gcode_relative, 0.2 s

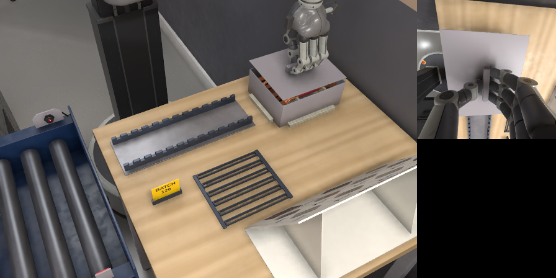R 517 303 976, 5 -3 -100, 100 -2 5, 8, tips 0 -17 175, 30 14 178, 0 14 177, -30 14 178. Base. Camera 1222 -352 1714, -58 30 -75, 47 88 -1

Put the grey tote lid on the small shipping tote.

G91 G1 X0.2 Y0.6 Z-10.1 A0.4 B-0.4 C0.0 S0.0
